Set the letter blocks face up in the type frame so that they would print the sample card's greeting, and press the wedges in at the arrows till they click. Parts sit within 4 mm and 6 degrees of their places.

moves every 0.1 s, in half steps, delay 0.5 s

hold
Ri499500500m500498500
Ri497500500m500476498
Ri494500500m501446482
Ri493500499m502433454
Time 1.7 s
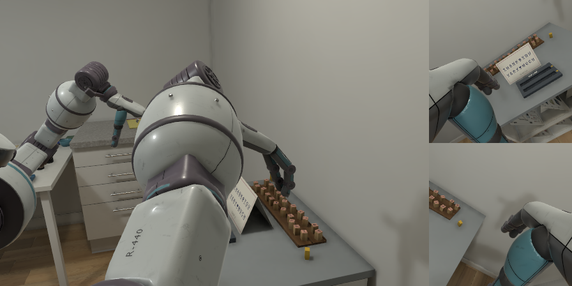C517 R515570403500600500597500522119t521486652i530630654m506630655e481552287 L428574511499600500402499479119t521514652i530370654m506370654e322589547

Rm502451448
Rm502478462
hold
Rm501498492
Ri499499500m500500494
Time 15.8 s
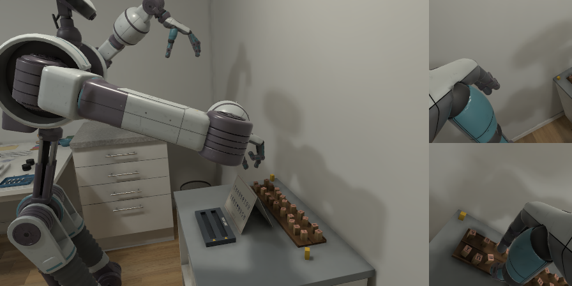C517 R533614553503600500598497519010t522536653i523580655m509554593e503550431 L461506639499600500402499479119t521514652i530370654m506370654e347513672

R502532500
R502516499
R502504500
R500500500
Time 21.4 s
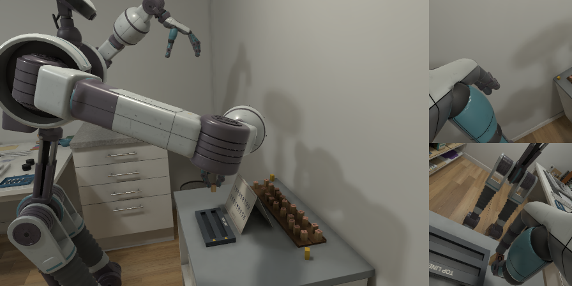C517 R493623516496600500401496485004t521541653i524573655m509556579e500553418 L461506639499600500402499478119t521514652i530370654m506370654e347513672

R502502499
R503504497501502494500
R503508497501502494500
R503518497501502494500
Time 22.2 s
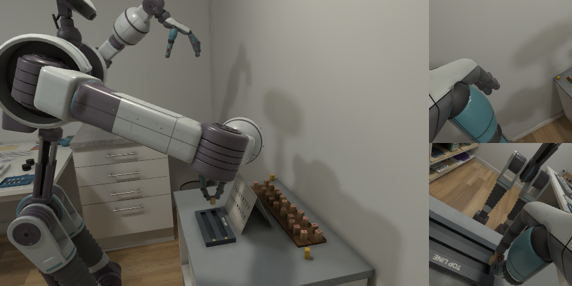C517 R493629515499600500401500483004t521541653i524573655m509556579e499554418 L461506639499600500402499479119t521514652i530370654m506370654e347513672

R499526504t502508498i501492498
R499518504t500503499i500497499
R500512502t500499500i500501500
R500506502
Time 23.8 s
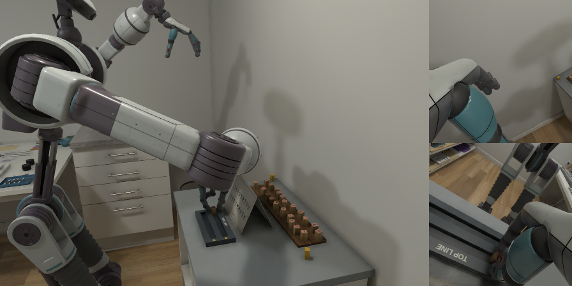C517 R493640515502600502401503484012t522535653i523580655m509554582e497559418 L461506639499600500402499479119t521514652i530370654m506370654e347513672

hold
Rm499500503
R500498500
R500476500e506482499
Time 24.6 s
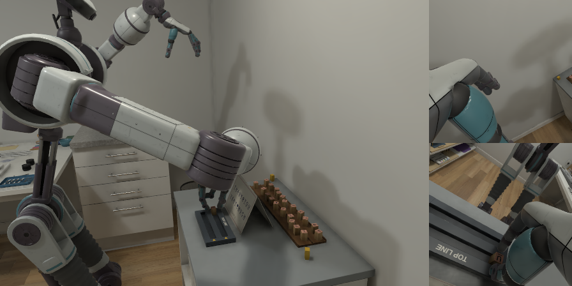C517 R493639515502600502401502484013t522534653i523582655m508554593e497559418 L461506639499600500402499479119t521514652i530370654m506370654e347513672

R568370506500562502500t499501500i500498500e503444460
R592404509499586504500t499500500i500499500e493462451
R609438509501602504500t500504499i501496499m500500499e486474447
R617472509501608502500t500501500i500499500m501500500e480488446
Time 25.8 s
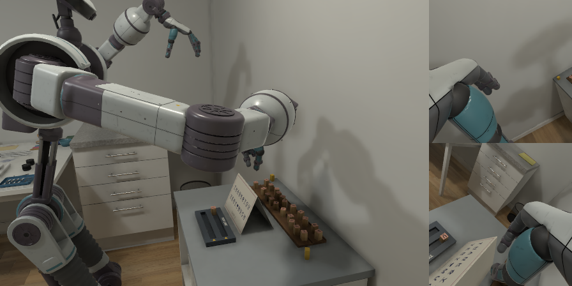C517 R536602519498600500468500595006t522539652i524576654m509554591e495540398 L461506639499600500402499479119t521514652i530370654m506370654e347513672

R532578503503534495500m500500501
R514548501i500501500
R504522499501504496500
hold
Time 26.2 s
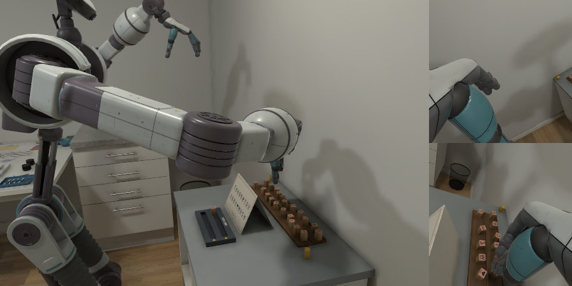C517 R556621521499600502531499595004t522540653i524576654m509554592e494545399 L461506639499600500402499478119t521514652i530370654m506370654e347513672

hold
hold
hold
R503502503
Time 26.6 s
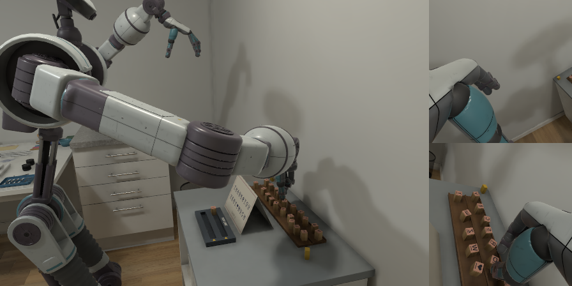C517 R561632521500600503545497589008t521537653i523578655m509554592e494549401 L462506639499600500402499479119t521514652i530370654m506370654e347513672

R507504506
R506512508
R507520506
R505524505
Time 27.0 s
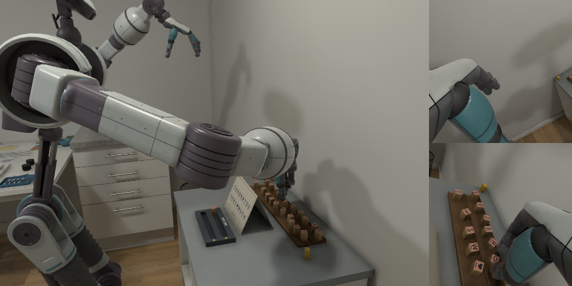C517 R561632521501600503545496589008t521537653i523578655m509554592e494550401 L461506639499600500402499479119t521514652i530370654m506370654e347513672

R503524503t500502500i500498500
R500520500t500505500i500495500
R498516500
Rt500504500i501495500
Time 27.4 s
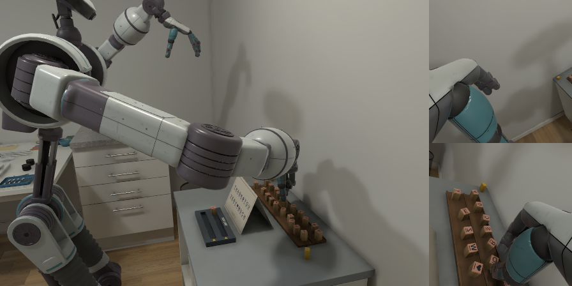C517 R562635522501600503545497589008t521537653i523578655m509554592e494551403 L461506639499600500402499478119t521514652i530370654m506370654e347513672

R500504500t500502499i500497499
Rt501506498i501493498m500500498
Rt501511497i502489496m500499496
R500496500i502488496
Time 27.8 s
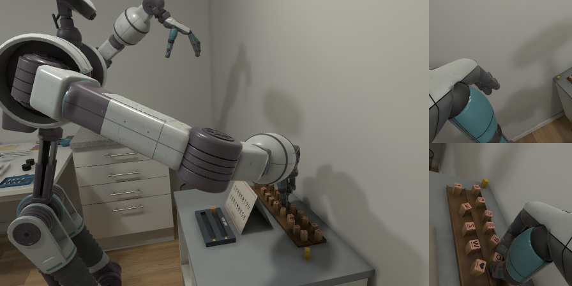C517 R563639522501600503545496589004t521540653i524575655m509554592e494554404 L461506639499600500402499479119t521514652i530370654m506370654e347513672

R500474500t501512497m500500496
R500444498m500500496e505468487
R498402491m500500496e504446472
R490376479498504500500t502512497m500500496e500436457
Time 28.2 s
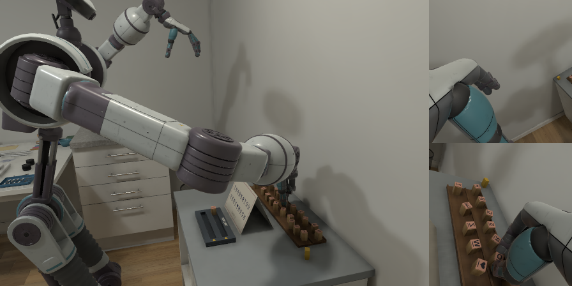C517 R562639523501600503545496589003t521541653i524574655m509554591e494554404 L461506639499600500402499479119t521514652i530370654m506370654e347513672

R473362459500514500500e485434433
R451368439500524502500m500500496e469436415
R427394424500536502500
R406430419500542502500
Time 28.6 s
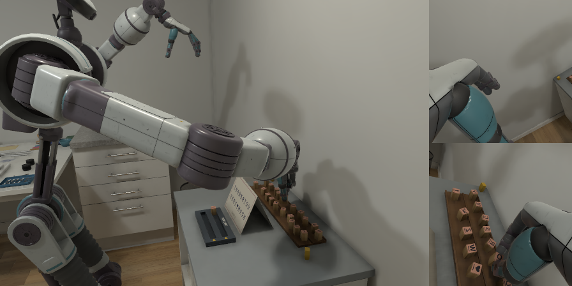C517 R562628522502600503545496589002t521541653i524574655m509553586e494548401 L462506639499600500402499479119t521514652i530370654m506370654e347513672

R394468424499546504500m500501498
R389490437497548503500
R382516468497548503500e467514466
R375536500498548501500m500502499e492530498
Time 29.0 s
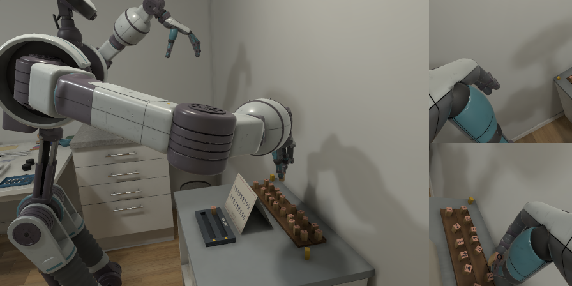C517 R553602510503600503559496580002t521541653i524574655m509554581e488535384 L462506639499600499402499479119t521514652i530370654m506370654e347513672

R371568523498546501500e513560534
R371598536497546503500e523590559
R386614541498540501500e525606576
R404614541498532501500e520606581
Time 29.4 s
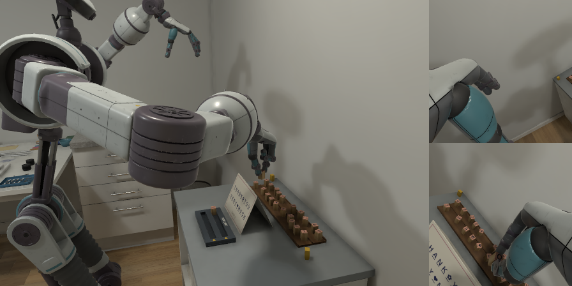C517 R530599498502600502583497556003t521541653i524574655m509555579e477535370 L461506639499600499402499479119t521514652i530370654m506370654e347513672

R434594536498520501500e511586568
R463566526498512500500e505556548
R484536515
hold
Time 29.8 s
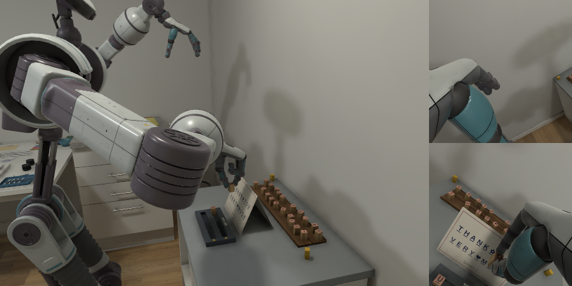C517 R505616504502600502596498527004t521541653i524574655m509556579e480551379 L461506639499600500402499478119t521514652i530370654m506370654e347513672

hold
hold
R500504500
R498508501500500502500
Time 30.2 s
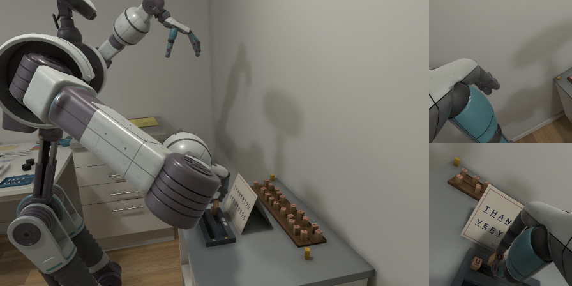C517 R495631509501600501599498517004t521541653i524574655m509556579e481564389 L461506639499600500402499478119t521514652i530370654m506370654e347513672

R496514501
R498520501500502500500
R497524503
R499524504t503512497
R499522504
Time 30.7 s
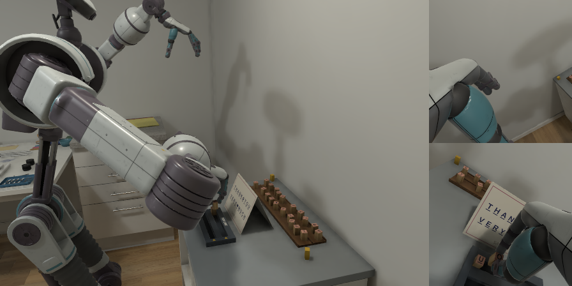C517 R495631509501600501599499517004t521541653i524574655m509556579e481565389 L461506639499600500402499479119t521514652i530370654m506370654e347513672

R499522504t502509498i501492498
R498516501t500503499i500497499
R500510500t499500500i500501500
R500504500t499499500
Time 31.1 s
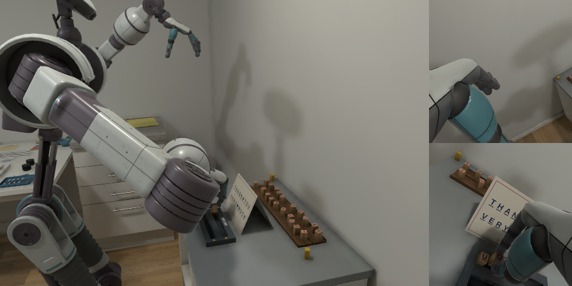C517 R495635510501600501599499516004t521541653i524574655m509556579e480567390 L461506639499600500402499479119t521514652i530370654m506370654e347513672

Rt500499500
Rt500499500i500501500
Rt500497500i499503500
Rt500496500i499504500
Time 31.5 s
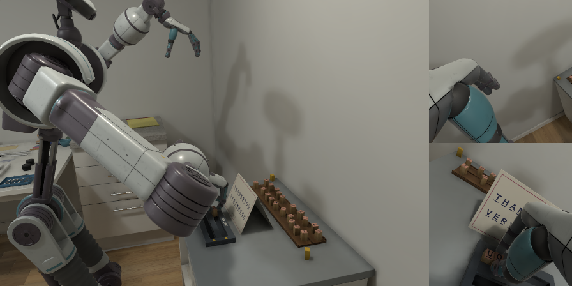C517 R494639510501600501599499516005t521540653i524575655m509556579e479569391 L461506639499600500402499479119t521514652i530370654m506370654e347513672

R500494500m500500502
R500468500t501499500m500498505e512482503
R503434507m500498510e521470505
R509394525m500499505e535460525
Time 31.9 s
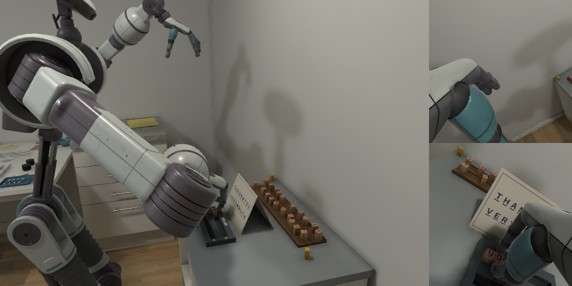C517 R494640510501600501599499516007t521539654i524576655m509556579e479569391 L461506639499600500402499479119t521514652i530370654m506370654e347513672

R517372549m500498505e550458551
R538372585498502500500m500499504e567460592
R555394616498504500500e571470625
R569436635498504500500e561482642
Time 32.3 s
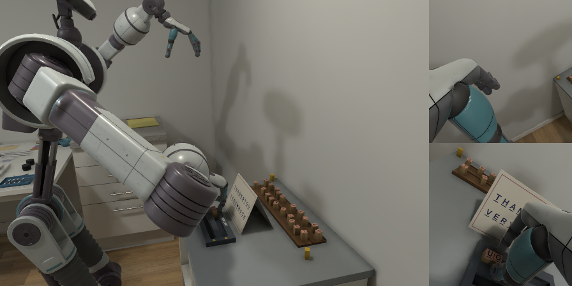C517 R494635510501600501599499516012t521535654i523580655m509555582e481566391 L461506639499600500402499479119t521514652i530370654m506370654e347513672

R575476637498504500500m499501502e545494640
R580500623499506498500e531500624
R584516608m500501502e519504605
R587546592503504497500e507514586
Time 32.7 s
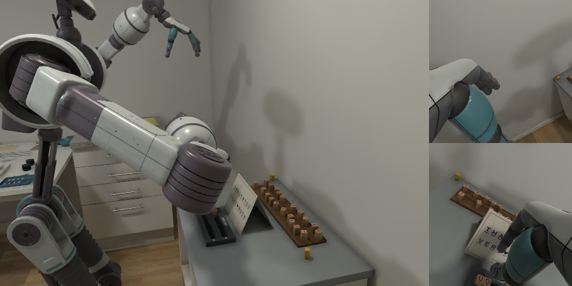C517 R500610523502600501599498515010t521536654i523580655m509553589e494558408 L461506639499600500402499478119t521514652i530370654m506370654e347512672

R586580580503504497500e497528573
R580602562503504497500e490538561
R567604546501504494500e485538548
R544586523e485534527
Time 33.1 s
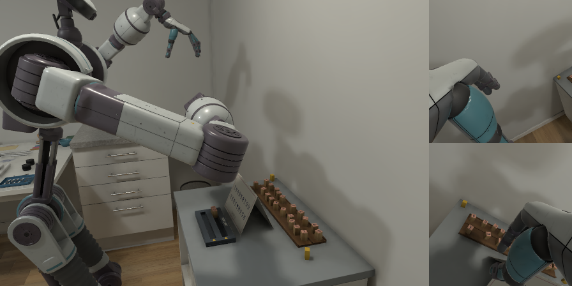C517 R516606550501600499599499511011t521536654i523580655m508554592e501558434 L462507639499600500402499478119t521514652i530370654m506370654e347512672

R521562505503500497500e488526507
R509534498
hold
hold
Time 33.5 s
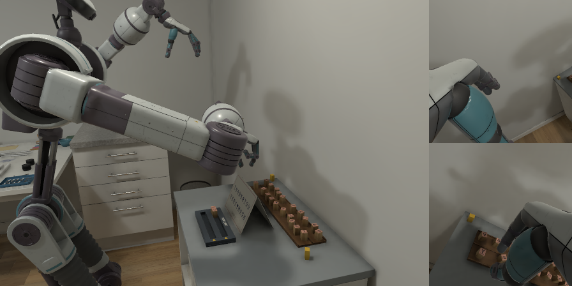C517 R533622566501600499600499508011t521536654i523580655m509554593e500564449 L462506639499600500402499478119t521514652i530370654m506370654e347513672

hold
hold
hold
R504502499
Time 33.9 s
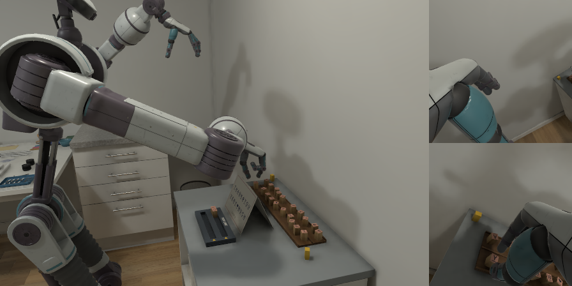C517 R538632568503600500600497508011t522536654i523580655m509554593e498567450 L461506639499600500402499479119t521514652i530370654m506370654e347513672

R509504498
R513510499
R510518500500498500500
R506524501
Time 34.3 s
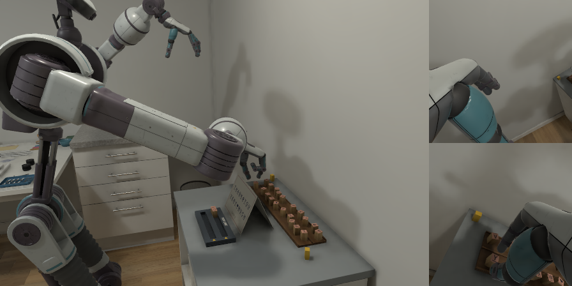C517 R538633568503600500600497508011t522536654i523580655m509554593e498567450 L461506639499600500402499479119t521514652i530370654m506370654e347513672

R502524500t500503500i500498500
R500520500t500506500i501494500
R500514500
R500508500t500506500i501494500
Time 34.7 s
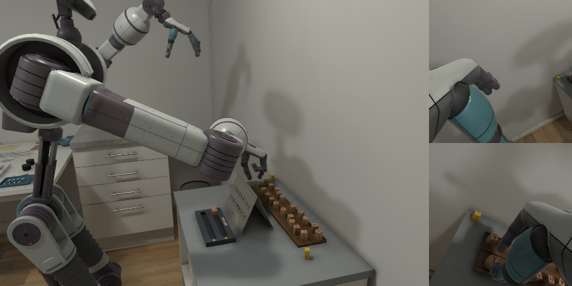C517 R539634567503600500600497508011t522536654i523580655m509554593e498568450 L461506639499600500402499479119t521514652i530370654m506370654e347513672

Rt500501499i500498499
Rt501506498i501494498m500500499
Rt501510497i502490497m500499496
Rt501512496i502488496
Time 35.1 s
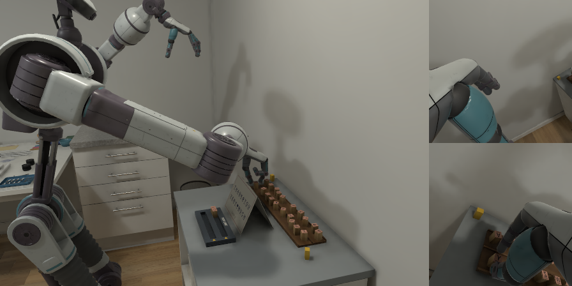C517 R540639568503600500600497509005t522540654i524576655m509554593e497570450 L461506639499600500402499479119t521514652i530370654m506370654e347513672

Rm500500496
R500486500t501512497m500500496
R500462500m500500496e511478496
R499424498m500500496e519460490
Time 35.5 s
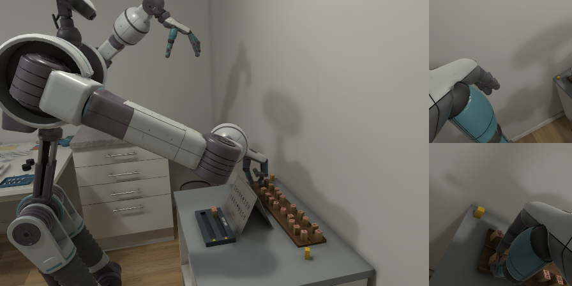C517 R540639568503600500600497509003t522541653i524575655m509554592e497570450 L461506639499600500402499479119t521514652i530370654m506370654e347513672

R494388490e523448483
R480364471m500500496e523442462
R458358441500498502500e519440437
R437380411499496504500m500500497e511450410
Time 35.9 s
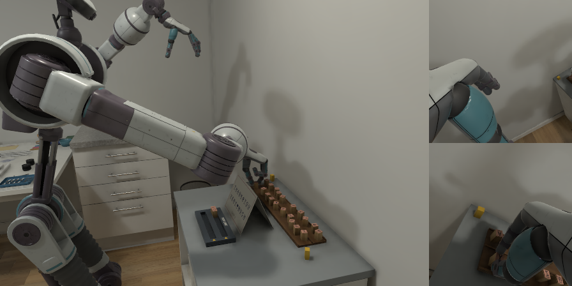C517 R540637568503600500600497509002t521541653i524574655m509554587e498568450 L462506639499600500402499479119t521514652i530370654m506370654e347513672

R422412387499496504500m500501498e499464391
R412458375497496503500e483486379
R409500370497496503500e469502376
R409544372497496505500m500501499e454518372
